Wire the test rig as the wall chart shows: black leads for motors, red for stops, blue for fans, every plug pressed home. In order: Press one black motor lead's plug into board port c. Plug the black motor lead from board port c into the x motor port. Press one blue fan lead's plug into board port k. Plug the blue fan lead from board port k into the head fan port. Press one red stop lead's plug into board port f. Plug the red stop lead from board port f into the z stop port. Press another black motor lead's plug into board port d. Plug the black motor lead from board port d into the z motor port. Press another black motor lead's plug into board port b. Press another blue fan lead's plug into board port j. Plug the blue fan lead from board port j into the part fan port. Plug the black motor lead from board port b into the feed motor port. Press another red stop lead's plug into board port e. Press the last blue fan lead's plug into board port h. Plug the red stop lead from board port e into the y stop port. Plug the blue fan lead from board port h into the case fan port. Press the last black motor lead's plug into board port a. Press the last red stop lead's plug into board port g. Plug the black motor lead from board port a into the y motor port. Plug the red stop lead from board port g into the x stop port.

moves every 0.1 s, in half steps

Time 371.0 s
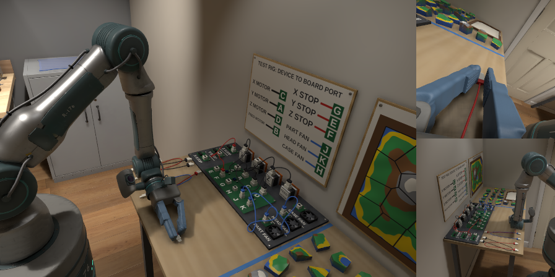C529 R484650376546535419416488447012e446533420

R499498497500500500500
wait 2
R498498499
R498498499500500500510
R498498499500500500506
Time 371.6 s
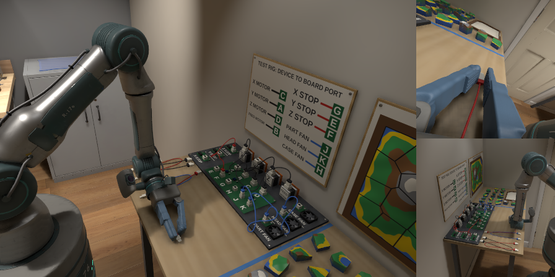C529 R484650376546535419416488447016e446533420

hold
hold
R497498496
R496496495
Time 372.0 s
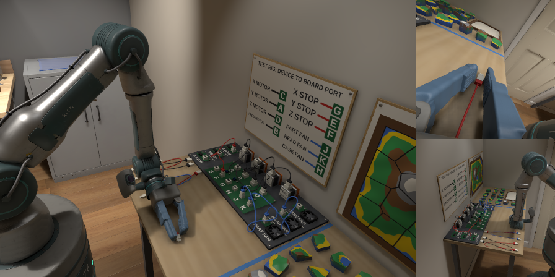C529 R484650376546535419416488447018e446533420

R494490495503500499500
R496480500506502496500
R498476504515506492500
R499478506526514484500
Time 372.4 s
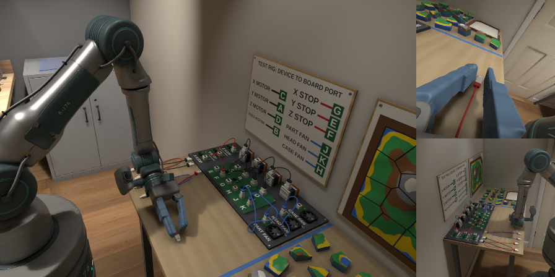C529 R484646377546539420414495449018e444529418

R500482509536522479500
R498484515546528475500
R501486519551530472511
R499486521553534471500
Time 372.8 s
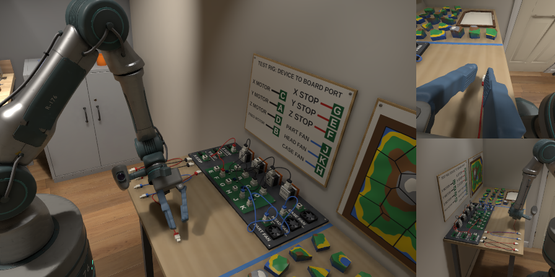C529 R484644380539556427408525470024e438518409

R502488523554536473500
R501488526553536475500
R501490527552538475500
R501490528550538476500
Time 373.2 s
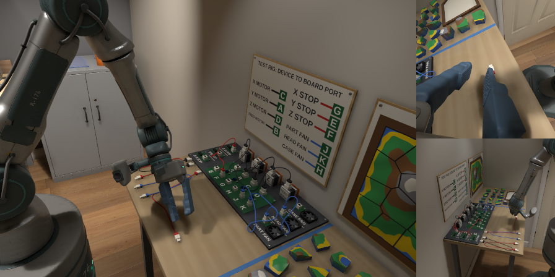C529 R484642385534572440411545504029e432509398

R503492530552540477500
R503492530551542478500
R505492533552542481500
R504490534551542482500
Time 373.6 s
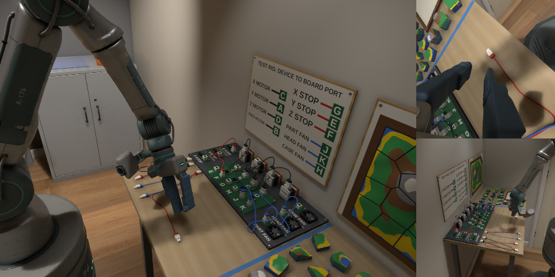C529 R485641392531586459426549546029e427503389

R506490534549544484500
R505492536550546484500
R506492536550546486500
R506492536549546488500
